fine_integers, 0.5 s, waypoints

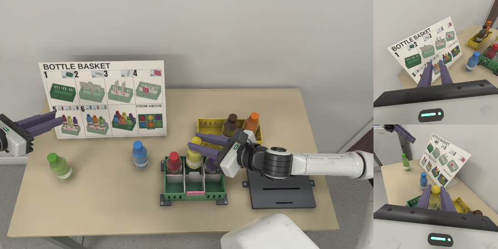R 505 31 1049, 59 61 -53, 72 -70 -1, 29. L 642 444 1049, 62 -60 -51, -70 -72 0, 22. Base. Camera 112 141 1812, 51 -10 -85, -15 -99 3
50474,3077,104938,-22666,-9517,-12519,2911,64203,44399,104897,22718,-9233,12913,2225,0,0,0

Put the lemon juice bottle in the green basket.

50462,2869,100887,-22658,-9505,-12534,0,64165,44429,104901,22717,-9233,12914,2225,1,-1,0
